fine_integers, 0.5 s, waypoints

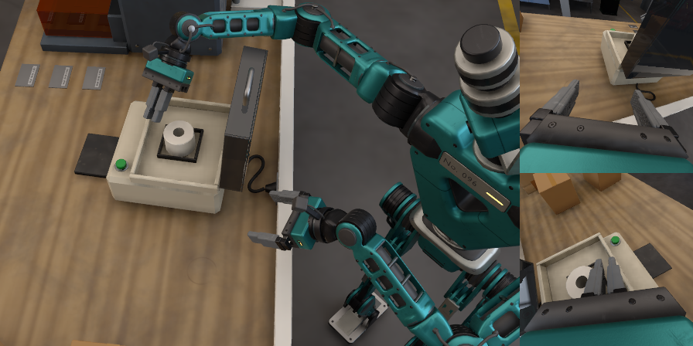R 413 -609 187, 72 25 -64, 33 -94 0, 11. L 395 -259 166, 31 -82 -49, -93 -37 3, 94. Camera 849 174 1303, -38 -38 -84, -73 68 2
41334,-60947,18673,-26859,-4619,-12544,1077,39487,-25862,16638,19115,-12731,10947,9395

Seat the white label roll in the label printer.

41434,-61014,18014,-26859,-4616,-12542,27,39484,-25864,16631,19114,-12731,10944,9395
